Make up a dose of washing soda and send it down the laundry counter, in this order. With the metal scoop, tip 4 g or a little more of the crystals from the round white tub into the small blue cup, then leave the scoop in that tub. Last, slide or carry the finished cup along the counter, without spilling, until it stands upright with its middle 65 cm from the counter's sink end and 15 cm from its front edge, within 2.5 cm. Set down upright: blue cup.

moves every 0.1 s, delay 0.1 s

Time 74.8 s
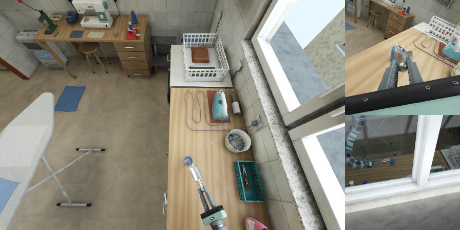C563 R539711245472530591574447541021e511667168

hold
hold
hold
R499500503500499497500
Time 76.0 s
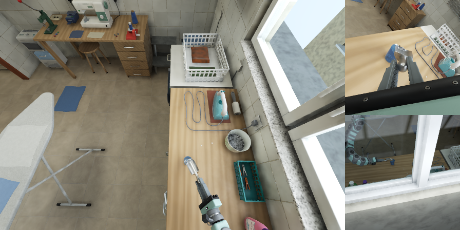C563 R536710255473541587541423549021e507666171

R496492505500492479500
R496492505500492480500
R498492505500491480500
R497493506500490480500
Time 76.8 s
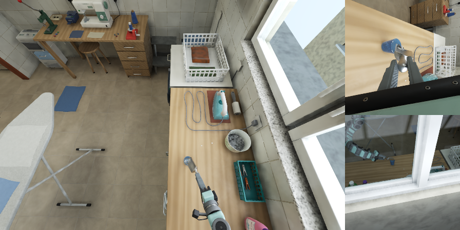C563 R533705260480559578477419555021e503656170

R497497503503487480500
R496498502504486480500
R496498502504484480500
R496499501504484481500
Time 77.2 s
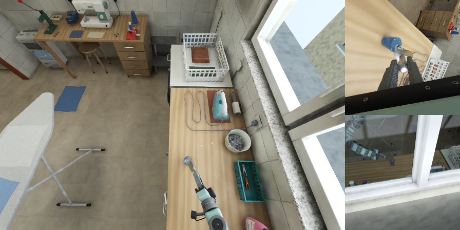C563 R532703261482561577444429543021e501654170

R497499501504484481500
R497500501505484481500
R497499501505484482500
R498499501504486485500e501498499
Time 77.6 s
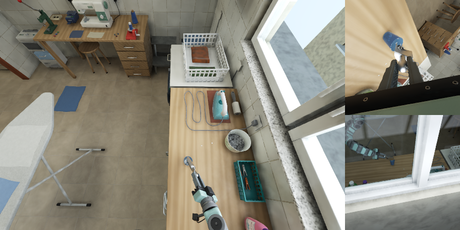C563 R530703261482562576421445526021e500655172

R499499501502490488500
R499499500501495494500
R499499500501500501500
R501499499500507509500
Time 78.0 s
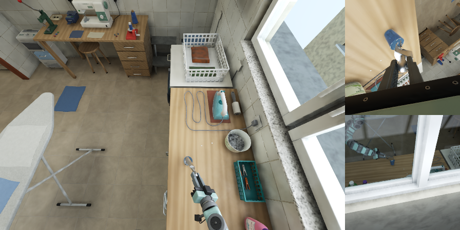C563 R530703262481562576410459511021e500654171

R502500498499513515500
R502500496498517521500
R503500496497519525500
R505499497497519526500
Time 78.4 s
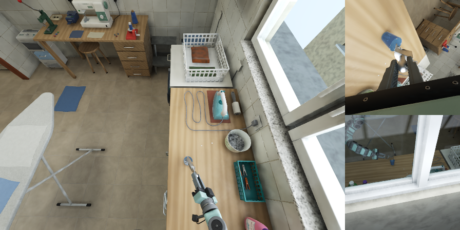C563 R530703261481560578423442526021e499655171

R505499497497518526500
R505499497497518527500
R506499497497517528500
R510498499497517528500e512501497
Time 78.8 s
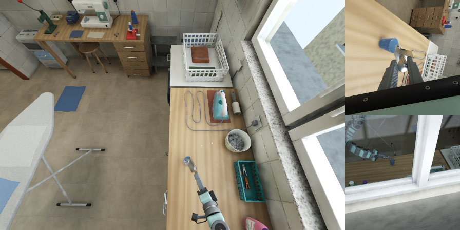C563 R532703259480556581460420545021e500657170

R516497501496517527500
R523493506496518525500
R530491510497519524500
R534489513498519524500
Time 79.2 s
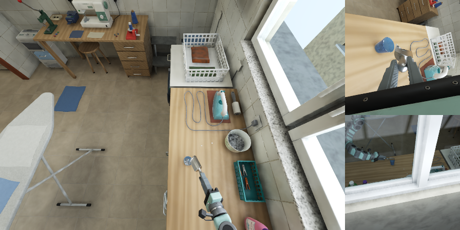C563 R540701260480551584512417554021e507657170

R536488515499519523500
R538489516499519521500
R541491517500518520500
R544493519500517516500
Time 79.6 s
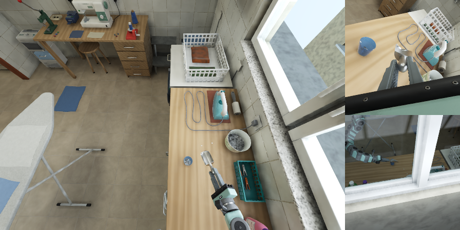C563 R554697266486547587548427548021e517658173

R545496521500517513500e524498513
R546498521500516511500
R547498521501516509500
R545499522501515507500
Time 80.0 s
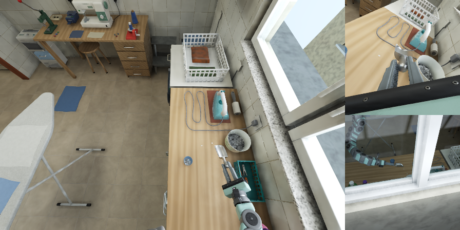C563 R575695275498545589574441531021e528658179

R543502521501515506500
R541503520500513504500
R537504520500511501500
R535506518500510500500
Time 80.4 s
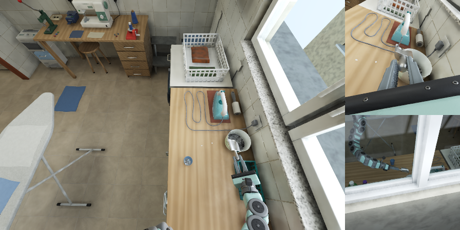C563 R593695284510544589584448516021e537659188

R531507517500509499500
R526505514499507499500
R519503509499505499500
R510502504
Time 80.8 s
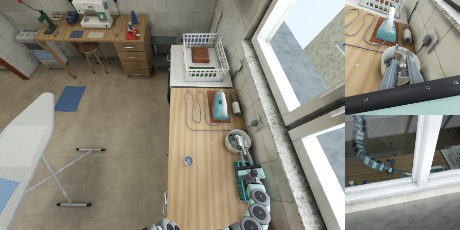C563 R605698291520544588585448507021e542660197

R503501501500501499500
hold
hold
hold
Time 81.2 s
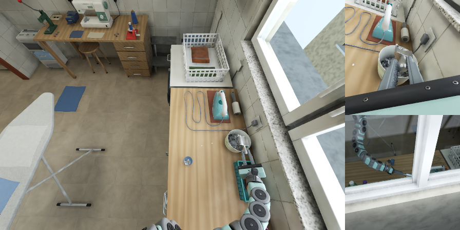C563 R606698292522544587585448505021e543660199

hold
hold
hold
hold
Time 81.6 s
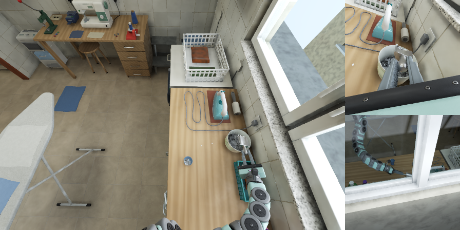C563 R606698292522544587585447505021e543660198

hold
hold
hold
hold
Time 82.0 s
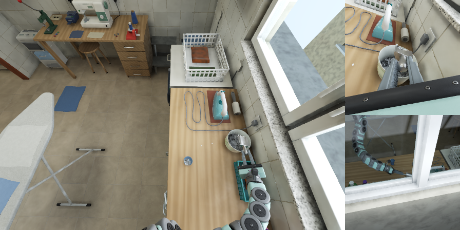C563 R606698292522544587585447505021e543660198

hold
hold
hold
hold
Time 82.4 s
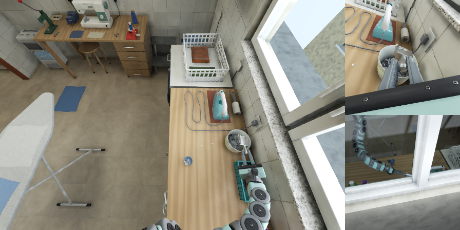C563 R606698292522544587585447505021e543660198

hold
hold
hold
hold
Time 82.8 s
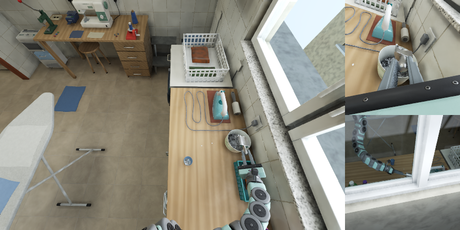C563 R606698292522544587585447505021e543660198

hold
hold
hold
hold
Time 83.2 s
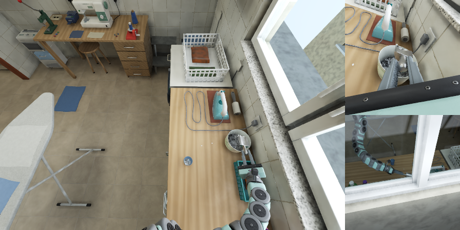C563 R606698292522544587585447505021e543660198

hold
hold
hold
hold
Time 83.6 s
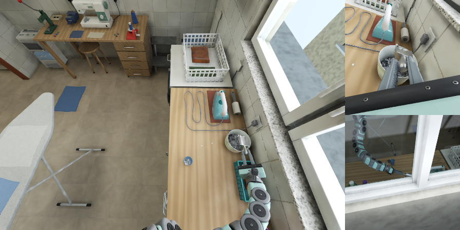C563 R606698292522544587585447505021e543660198

hold
hold
hold
hold
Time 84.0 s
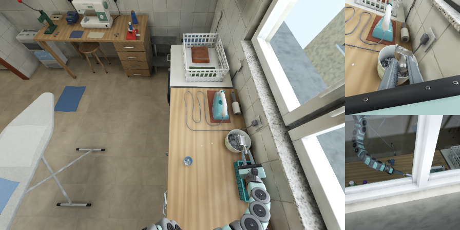C563 R606698292522544587585447505021e543660198

hold
hold
hold
hold
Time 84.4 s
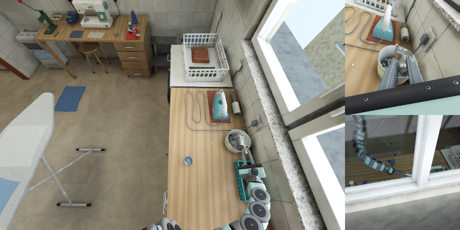C563 R606698292522544587585447505021e543660198

hold
hold
hold
hold
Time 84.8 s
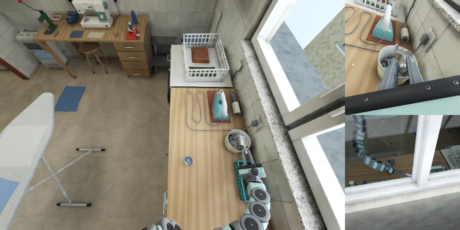C563 R606698292522544587585447505021e543660198

hold
hold
hold
hold
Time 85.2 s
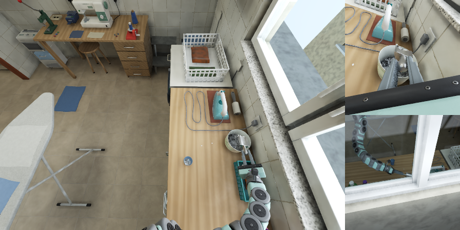C563 R606698292522544587585447505021e543660198

hold
hold
hold
hold
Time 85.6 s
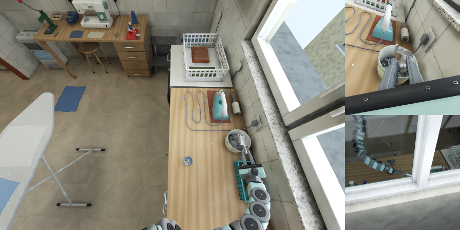C563 R606698292522544587585447505021e543660198

hold
hold
hold
hold
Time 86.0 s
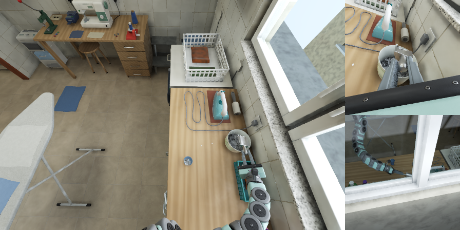C563 R606698292522544587585447505021e543660198

hold
hold
hold
hold
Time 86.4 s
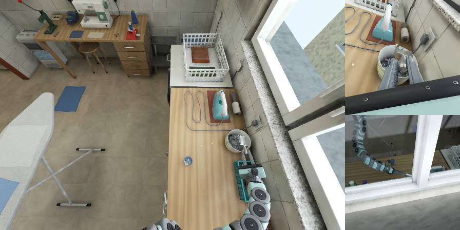C563 R606698292522544587585447505021e543660198

hold
hold
hold
hold
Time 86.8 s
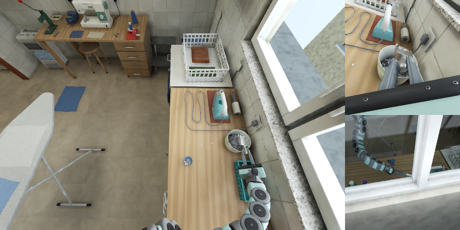C563 R606698292522544587585447505021e543660198

hold
hold
hold
hold
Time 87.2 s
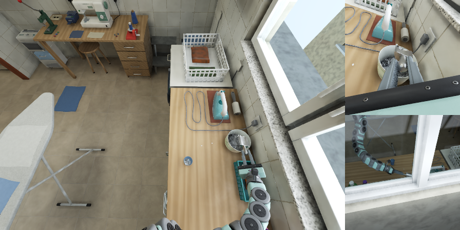C563 R606698292522544587585447505021e543660198

hold
hold
hold
hold
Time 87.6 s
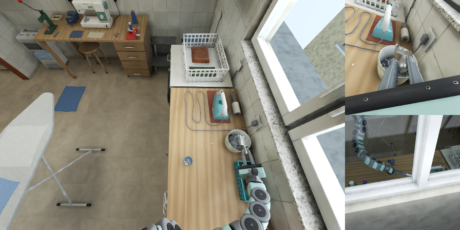C563 R606698292522544587585447505021e543660198

hold
hold
hold
hold
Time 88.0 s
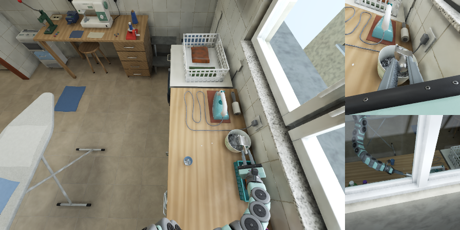C563 R606698292522544587585447505021e543660198

hold
hold
hold
hold
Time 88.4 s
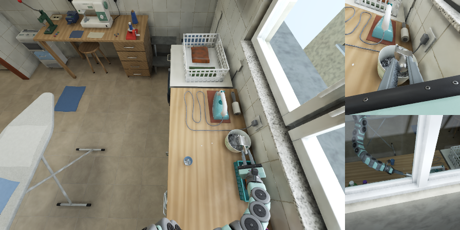C563 R606698292522544587585447505021e543660198

hold
hold
hold
hold
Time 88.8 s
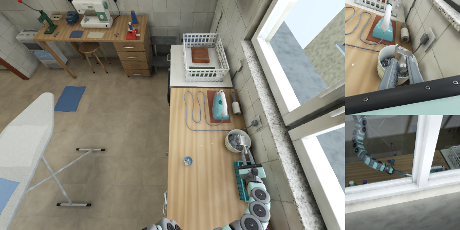C563 R606698292522544587585447505021e543660198

hold
hold
hold
hold
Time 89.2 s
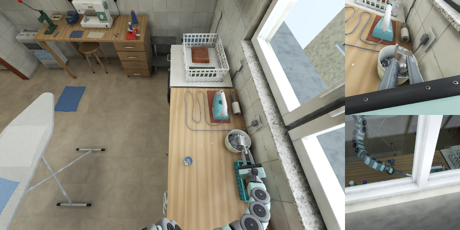C563 R606698292522544587585447505021e543660198

hold
hold
hold
hold
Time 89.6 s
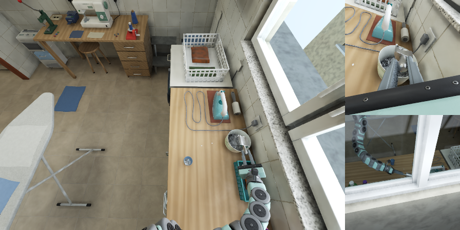C563 R606698292522544587585447505021e543660198

hold
hold
hold
hold
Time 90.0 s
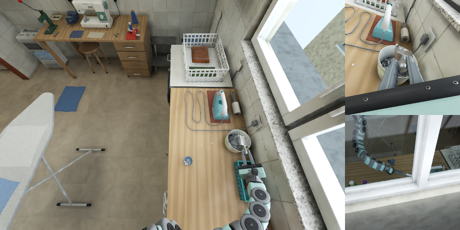C563 R606698292522544587585447505021e543660198

hold
hold
hold
R500504501498501501500
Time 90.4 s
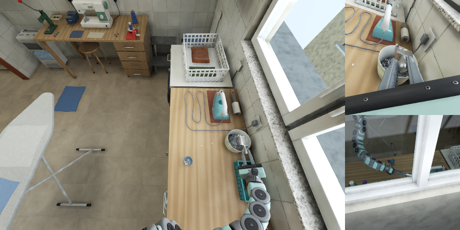C563 R606698292522544587585447505021e543660198

R501508501495501503500
R502512502492501504500
R504515503490502505500
R503519505489502506500
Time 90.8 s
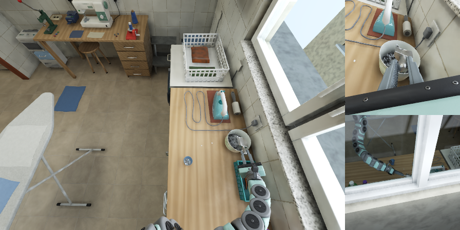C563 R607703292521552583587452509021e545658200

R503519505489502506500
R502517504491502505500
R502516501493502503500
R501514501495501501500
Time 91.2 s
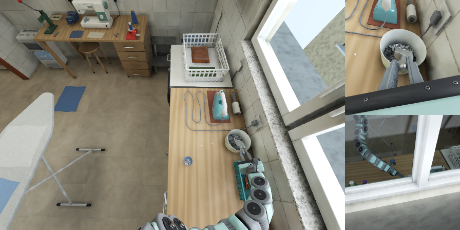C563 R608710294518565574591461512021e550654207

R500511502
R500508501499500500500
R500505500
hold
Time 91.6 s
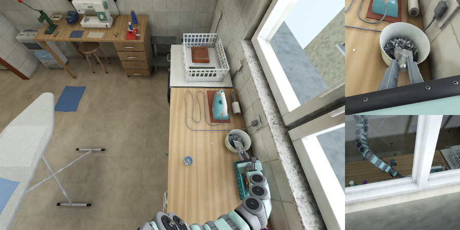C563 R608715294518568572592462513021e551655210

hold
R500500500
hold
R500500500500500500523
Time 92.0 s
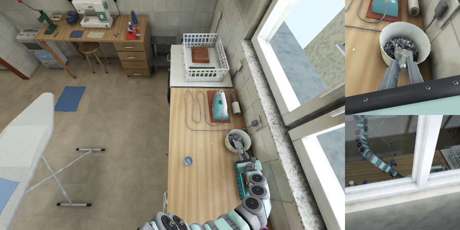C563 R608715294518568572592462513021e550655210

R501500500500500501500
hold
hold
hold
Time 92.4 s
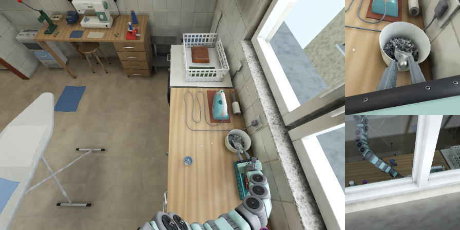C563 R608715295517568571592463513030e551655210

R500501500497503503500
R500501500494506506500
R500501500491509509500
R500502499489512511500
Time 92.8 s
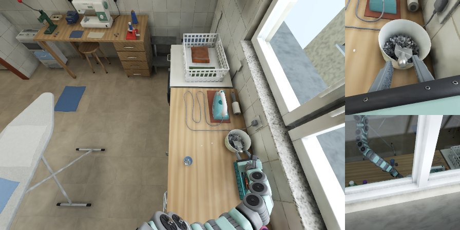C563 R608715295517571568594467511044e552653212

R501501499487514513500e509483524
R501501499486515514500
R501501499486515514500
R501502499486515514500
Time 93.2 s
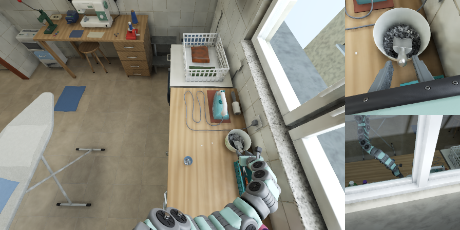C563 R608716294514586549599488494044e556645220

R500502498486513513500
R500500500488511512500e510489540
R498501499491509509500
R500500499493506506500
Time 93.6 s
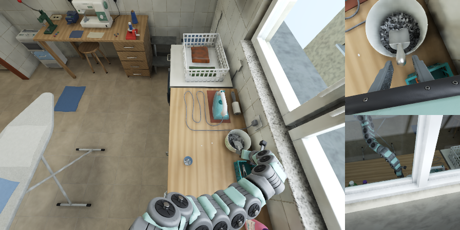C563 R608717294505594534598502478044e560638237

hold
hold
hold
hold
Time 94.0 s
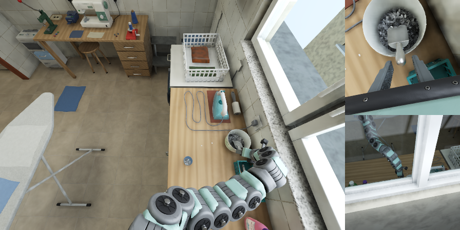C563 R608717293502596528596506473044e561636243

hold
hold
hold
hold
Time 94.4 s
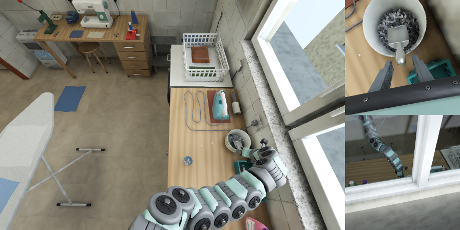C563 R608717293502596528596506473044e561636243

hold
hold
hold
hold
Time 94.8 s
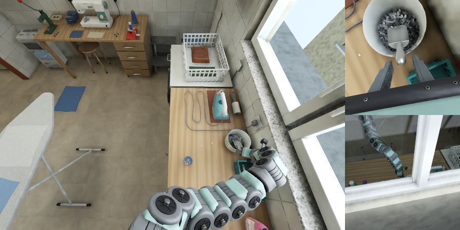C563 R608717293502596528596506473044e561636243

hold
hold
hold
hold
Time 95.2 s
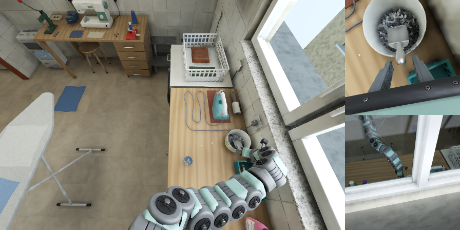C563 R608717293502596528596506473044e561636243

hold
hold
hold
hold
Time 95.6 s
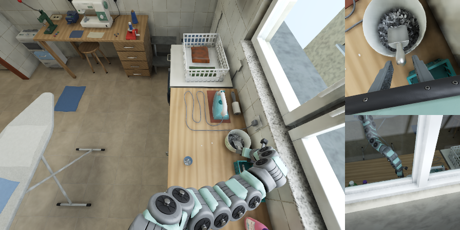C563 R608717293502596528596506473044e561636243

hold
hold
hold
hold
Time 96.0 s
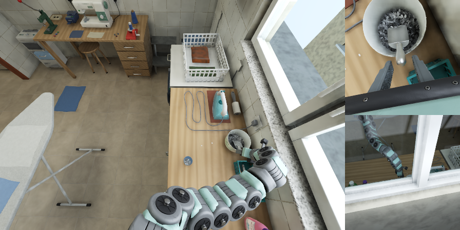C563 R608717293502596528596506473044e561636243

hold
hold
hold
hold
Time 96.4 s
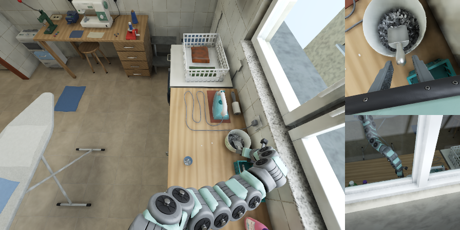C563 R608717293502596528596506473044e561636243

hold
hold
hold
hold
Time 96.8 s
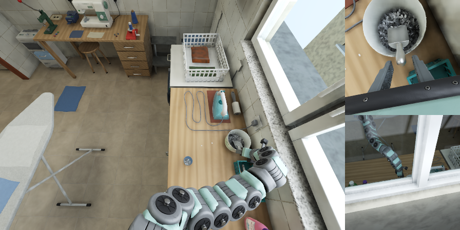C563 R608717293502596528596506473044e561636243

hold
hold
hold
hold
